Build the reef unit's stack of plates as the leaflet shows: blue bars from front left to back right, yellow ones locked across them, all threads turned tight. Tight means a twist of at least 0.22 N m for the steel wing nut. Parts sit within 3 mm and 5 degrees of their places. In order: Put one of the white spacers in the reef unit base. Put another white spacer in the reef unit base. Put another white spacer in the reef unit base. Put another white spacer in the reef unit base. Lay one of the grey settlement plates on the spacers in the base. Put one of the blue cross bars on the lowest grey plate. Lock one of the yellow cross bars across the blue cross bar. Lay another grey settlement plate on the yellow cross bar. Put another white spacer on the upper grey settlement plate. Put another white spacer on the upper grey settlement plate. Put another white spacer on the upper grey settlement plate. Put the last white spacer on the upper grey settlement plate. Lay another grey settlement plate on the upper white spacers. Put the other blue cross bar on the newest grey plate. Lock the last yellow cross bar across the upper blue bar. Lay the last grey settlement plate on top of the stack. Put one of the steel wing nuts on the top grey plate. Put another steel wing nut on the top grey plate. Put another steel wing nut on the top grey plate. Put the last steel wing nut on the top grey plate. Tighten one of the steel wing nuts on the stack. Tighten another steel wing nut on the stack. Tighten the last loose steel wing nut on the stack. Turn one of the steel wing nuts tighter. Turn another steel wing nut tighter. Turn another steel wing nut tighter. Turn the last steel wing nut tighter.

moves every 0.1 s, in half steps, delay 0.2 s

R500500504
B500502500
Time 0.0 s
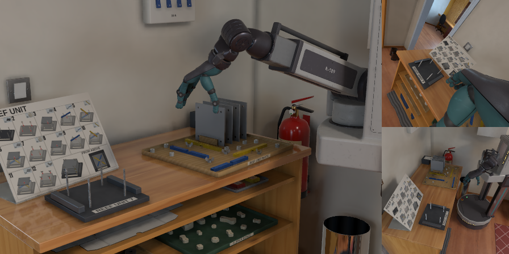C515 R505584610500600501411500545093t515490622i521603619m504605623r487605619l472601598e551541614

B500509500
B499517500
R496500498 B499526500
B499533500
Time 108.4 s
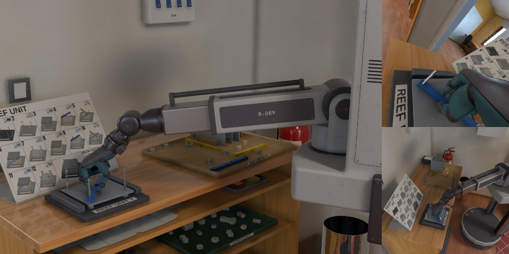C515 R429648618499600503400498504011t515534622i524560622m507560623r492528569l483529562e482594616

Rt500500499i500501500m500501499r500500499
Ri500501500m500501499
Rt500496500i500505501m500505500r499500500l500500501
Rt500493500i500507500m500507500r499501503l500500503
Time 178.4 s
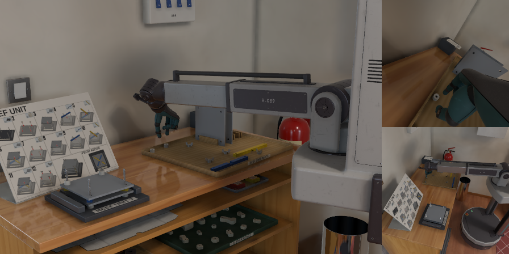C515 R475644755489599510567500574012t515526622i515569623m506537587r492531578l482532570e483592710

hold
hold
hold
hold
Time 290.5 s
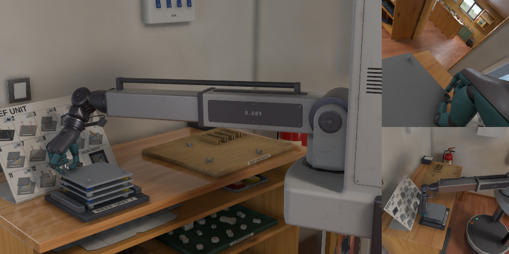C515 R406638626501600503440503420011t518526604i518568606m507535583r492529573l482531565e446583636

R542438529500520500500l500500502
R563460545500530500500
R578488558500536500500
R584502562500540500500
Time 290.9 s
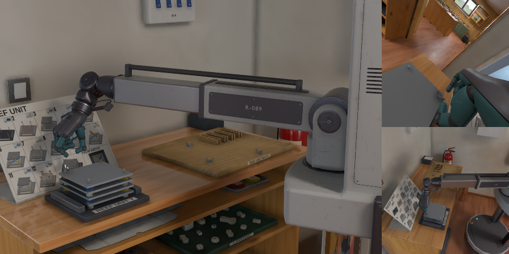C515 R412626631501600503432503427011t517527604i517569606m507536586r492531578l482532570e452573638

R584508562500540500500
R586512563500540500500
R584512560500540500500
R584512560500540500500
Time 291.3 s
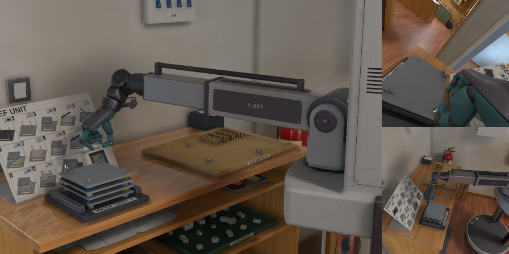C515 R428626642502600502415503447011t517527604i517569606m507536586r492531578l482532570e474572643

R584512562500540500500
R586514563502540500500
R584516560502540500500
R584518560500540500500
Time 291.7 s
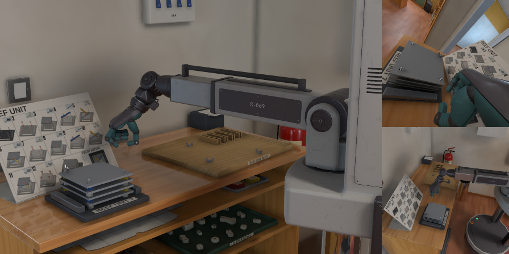C515 R449628658501600501402502480011t517527604i517569606m507536586r492531578l482532570e495575648

R584520562500540500500
R584522562502540500500
R582522560502540500500
R582522560500540498500
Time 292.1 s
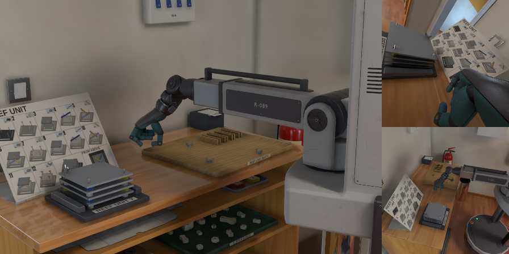C515 R465632669501600500400501507011t517527604i517569606m507536586r492531578l482532570e514579651

R580524560500540498500
R582526560502540500500
R582528560502540500500
R584528560502540498500
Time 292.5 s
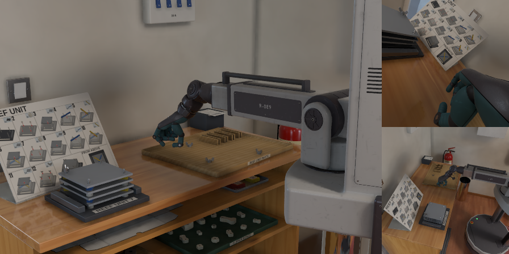C515 R485637684501600500408501540011t517527604i517569606m507536586r492531578l482532570e528583654

R580528560500538498500
R582530560500540500500
R580530560502540500500
R576530556502536498500
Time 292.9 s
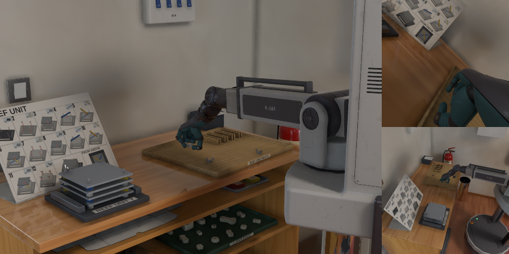C515 R500642696501600500422501563011t517527604i517569606m507536586r492531578l482532570e541588658

R568530551502532498500
R546532533502522500500
R525534518500512498500
R510522507500504498500
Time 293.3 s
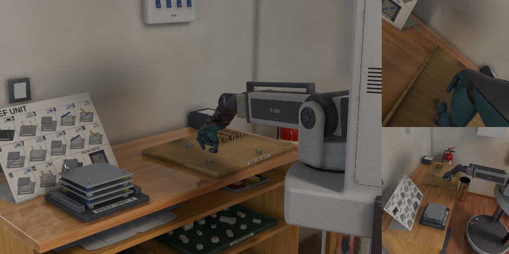C515 R518649709500600500444500583011t517527604i517569606m507536586r492531578l482532570e550593663

hold
hold
hold
hold
hold
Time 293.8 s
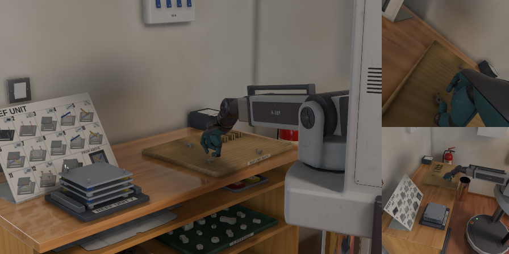C515 R520653710501600500447500585011t517527604i517569606m507536586r492531578l482532570e551597664

R502502498
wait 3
R500518500
R500534500500498500500
R502536500
R502530500
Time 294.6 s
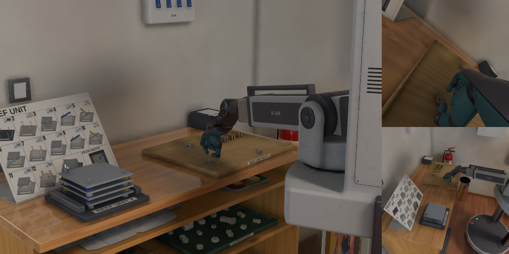C515 R519655710501600500447500585011t517527604i517569606m507536586r492531578l482532570e551598664

R502518500
hold
hold
Rt500504500i500498501
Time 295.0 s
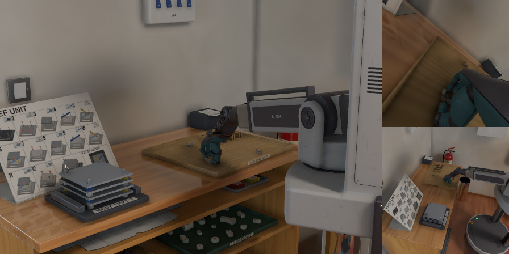C515 R519660711501600501446500584010t517527604i518568604m507536586r492531578l482532570e551603665

Rt500505500i500496500
hold
Rt500503500i500496500
Ri500496500
Rt500502500
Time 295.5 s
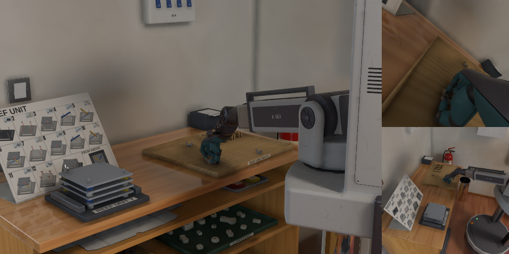C515 R519660711500600501446500584005t517531604i518566604m507536586r492531578l482532570e551603665

Rt500502500i500496500
Rt500499500i500496500
Rt500497500
Rt501500500i500500501
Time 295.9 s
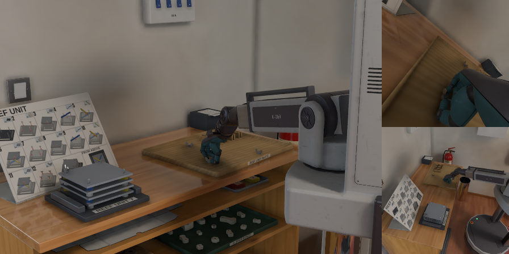C515 R519660710501600500446500584001t517533604i518562604m507536586r492531578l482532570e551603665

Rt500504499i500498499m500499498r500499497l501500498
Rm500498496r500499496l502499496
Rt500504499i500497499m500498496r500499496
Rm500498496r500499496l502499496
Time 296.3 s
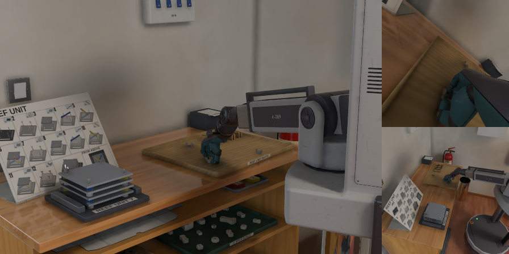C515 R519660711501600500446500584000t518533604i519560603m507536585r492531578l482532570e551603665

Rt501503499m500498496r500499496l501499496
Rm500499496r500499496l501499496
Ri501496499m500499496r500499496l501500497
R498494496498498500500t500502499m500499496r500499496
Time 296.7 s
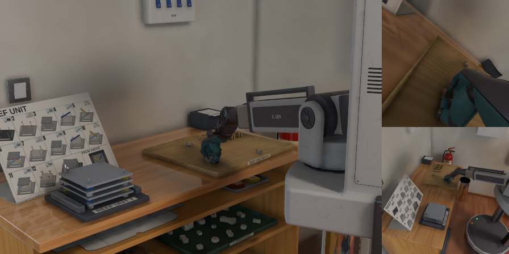C515 R519660710501600500446500584000t517535604i519560603m507533580r492530573l483530564e551603665

R493474491498494500500
R474460478500486500500m500500497r500500496l500501498
R445460458500474500500
R424464444500466502500
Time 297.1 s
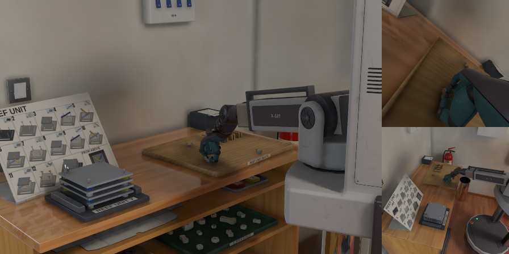C515 R518658710501600500445501583000t518535604i519560604m507532576r492529569l484530561e550601665

R416466440500462502500m500500498r500500497
R416468440500460502500
R416468440498460502500
R416468440498462502500
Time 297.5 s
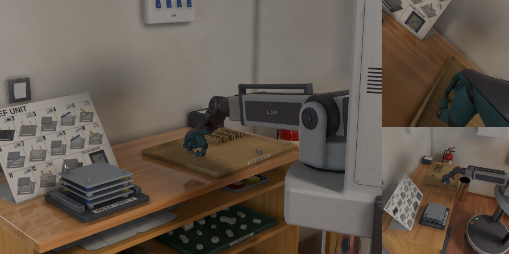C515 R505651701501600500429500571000t518535604i519560604m507532574r492529567l483531559e542594659

R414468437498460502500
R415472435498460502500
R412474437498460504500
R410476437498460504500
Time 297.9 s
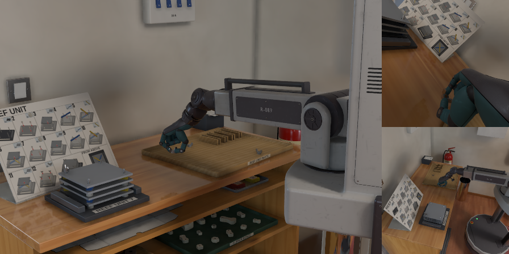C515 R486643687501600500412501547000t518535604i519560604m507532572r492529566l483531559e529588655

R412476437500460502500
R413478435500458502500
R411482435498458502500
R410484437496460502500
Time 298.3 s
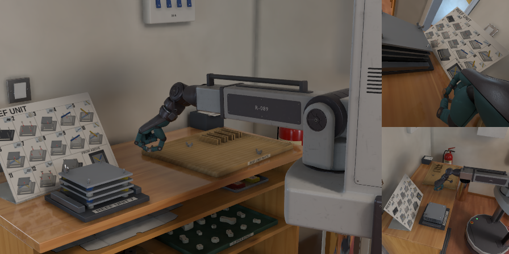C515 R464637672500600500401500515000t518535604i519560604m507532572r492529566l483531559e514583651

R412484437498460502500
R412484437498460502500
R416488440498462502500
R431500453498468502500
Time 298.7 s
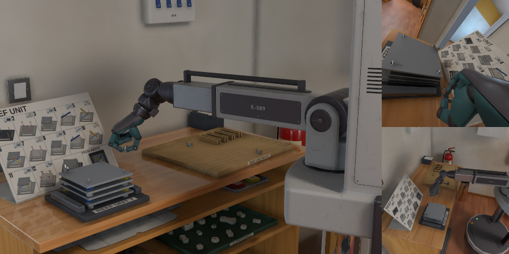C515 R447634660500600499401500488000t518535604i519560604m507532572r492529566l483531559e495580649

R458518471498480502500
R483524487498492502500
R496514496500498502500
hold
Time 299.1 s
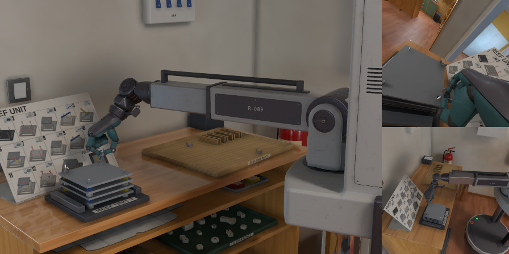C515 R430634648500600498408500462000t518535604i519560604m507532572r492529566l483531559e479580647

hold
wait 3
R504498502
hold
R502500500
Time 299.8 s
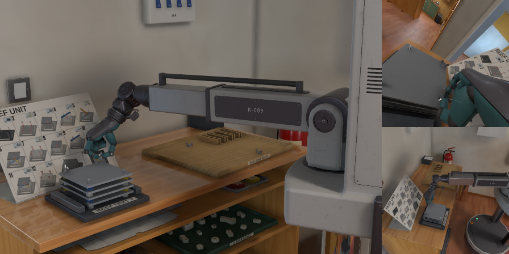C515 R429635647500600498408499461000t518535604i519560604m507532572r492529566l483531559e478582646

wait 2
R502500500500500502500
R502502500498500504500
R502506500
R502508502
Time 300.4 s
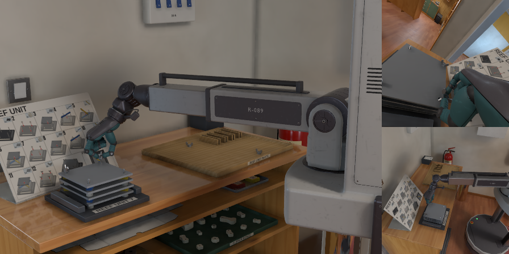C515 R429635647500600498408499461000t518535604i519560604m507532572r492529566l483531559e478582646

R502510502
R504510500
R504510500
R502508500
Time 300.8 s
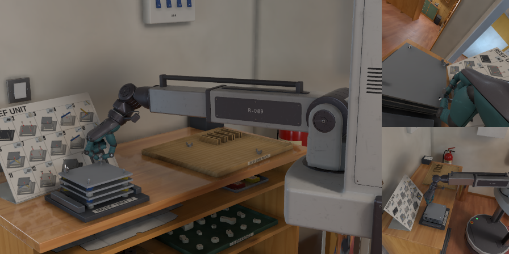C515 R429636648498600497408497461000t518535604i519560604m507532572r492529566l483531559e479583647

R502504500
hold
hold
R502502500t500501499i500497498
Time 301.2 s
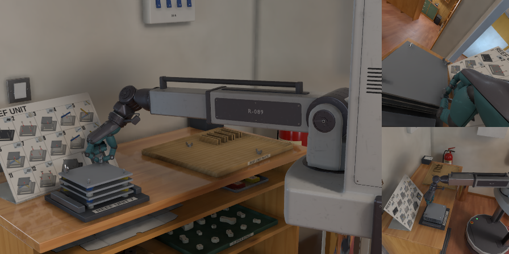C515 R429638648498600497408497461000t518535604i519560604m507532572r492529566l483531559e479585647

Ri500499500r500500499
Rt500499500i500501500r500500499
Rr499500500
Rt500499500i500501500r499500500
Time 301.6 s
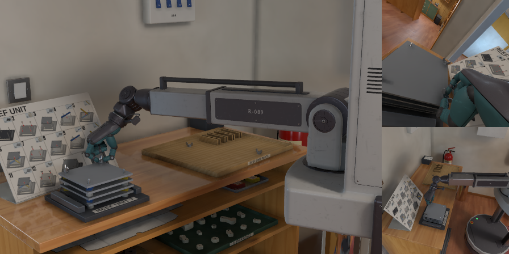C515 R429638648498600497408497461000t518534604i519561605m507532572r492529566l483531559e479585647

Rt500498500i500501500r500500499
Rt500496500i500503500r500500499
Rt499492501i499506501m500501505r500500503l500500502
Rt500494501i499506501m500502509r499501507l499501505
Rt500497500m500502509l500501508
R502498500m499503508r500502506l500501505
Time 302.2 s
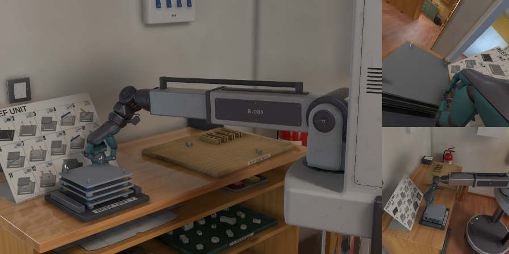C515 R429638648498600497408497461006t517528605i518566605m507533575r492529568l483531560e479585647

R502480500m499502506r500501503l500500503
R508460507500502500500r500501503l500501502
R526462534500514500500r500501503l500501505
R543474563500528500500m500501501
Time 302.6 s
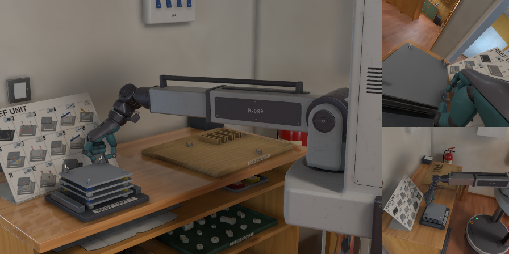C515 R429635648498600497408497461010t518527604i518568606m506535585r492531575l482532566e479583647

R554488582500536500500l500500502
R558496589500540500500l500500501
R559500591502542498500l500500501
R559500591502540498500
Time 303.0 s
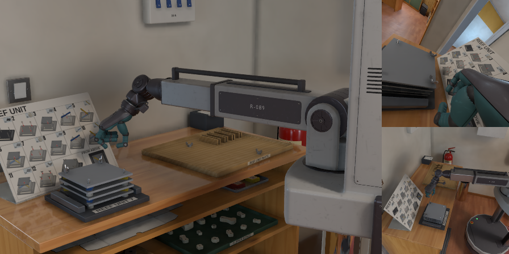C515 R437631660498600497402497478011t518527604i518568606m506536586r492532578l482533570e488578653

R558500589502540500500
R558502589502540500500
R559504591500540498500
R559506591500540498500
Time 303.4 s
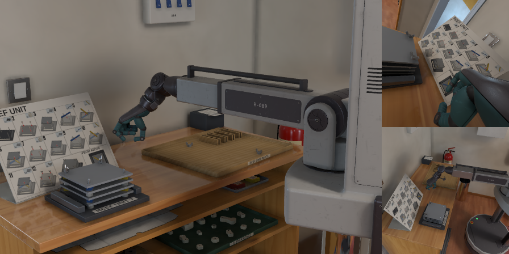C515 R451630682497600498401498513011t518527604i518568606m506536586r492532578l482532570e500578661

R559508591502540498500
R560508589502540498500
R558510589502540498500
R557512591502542498500
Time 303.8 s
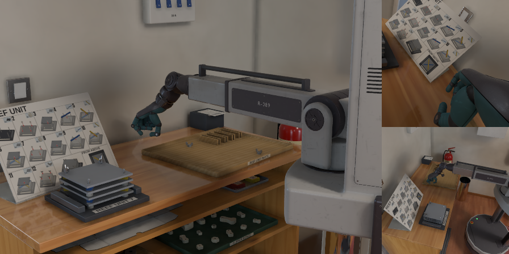C515 R463632702498600499409499542011t518527604i518568606m506536586r492532578l482532570e510579671

R557514591502542498500
R558516589502540498500
R560518589500540498500
R558518589500540498500
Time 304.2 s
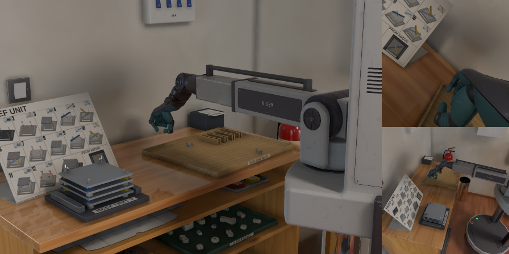C515 R476634721499600500427499568011t518527604i518568606m506536586r492532578l482532570e517580681

R556518588502540498500
R556520588502540498500
R558524589500540498500
R554528584500538498500
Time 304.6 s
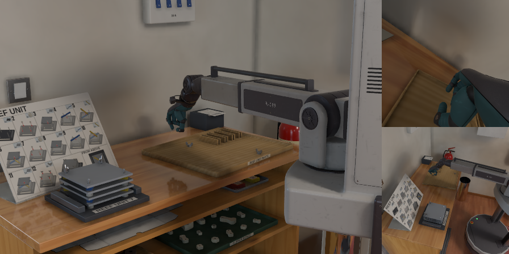C515 R487637738499600500447500585011t518527604i518568606m506536586r492532578l482532570e522583693

R545544570502532498500
R534558553502524498500
R520556530500514498500
R509544511
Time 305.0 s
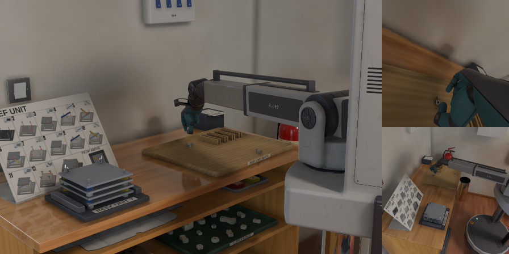C515 R499646758500600500474500597011t518527604i518568606m506536586r492532578l482532570e525589706

R504526500
R502508498502500500500
hold
hold
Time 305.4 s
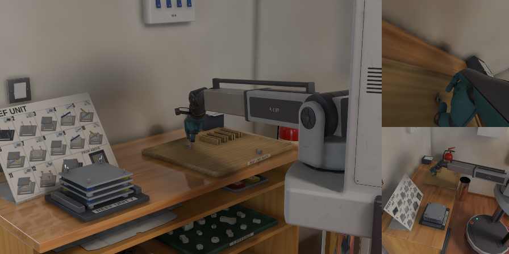C515 R501654760501600499478501598011t518527604i518568606m506536586r492532578l482532570e525597710

hold
hold
R500500498
hold
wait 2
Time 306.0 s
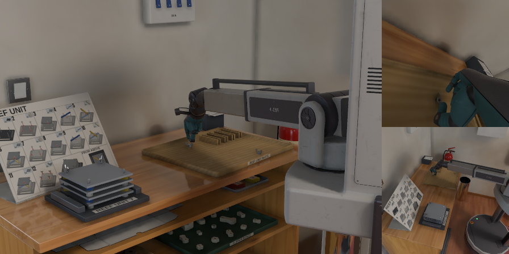C515 R501654760500600500478500598011t518527604i518568606m506536586r492532578l482532570e525597709

R502516500500502500500
R502532500
R502536498498502500500
R502530498
R502516498
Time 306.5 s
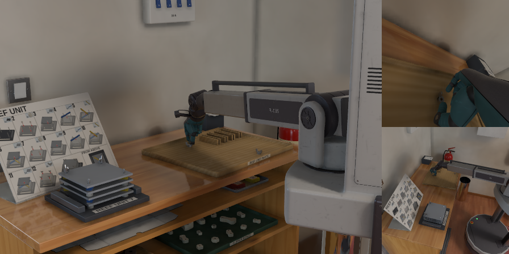C515 R501656760500600500479500598011t518527604i518568606m506536586r492532578l482532570e524600710

R502506498
hold
Ri499500501
Rt500502500i499499501
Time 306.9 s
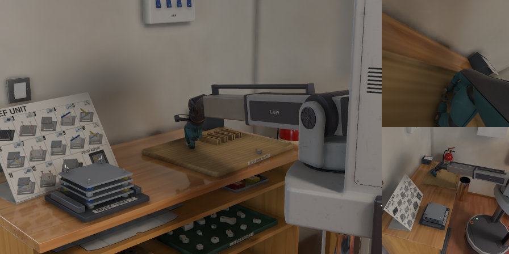C515 R501660760500600500480500598011t518527604i518568605m506536586r492532578l482532570e524603710

Rt500505500i500496500
hold
Rt500504500i501496500
Ri501496500
Ri500496500
Rt500502500i500496500
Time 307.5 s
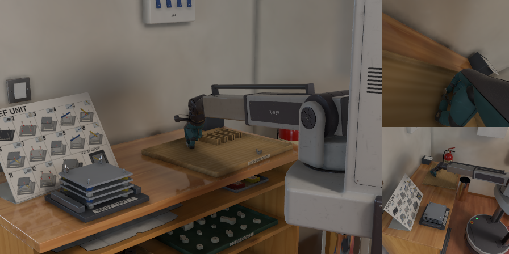C515 R501660760500600500480500598005t518531604i518565604m506536586r492532578l482532570e524603710

Rt500503500i500496500
Rt500503500i500500501
Rt500500499i500499500
Rt501502497i501497498m500498496r500499496l501499497
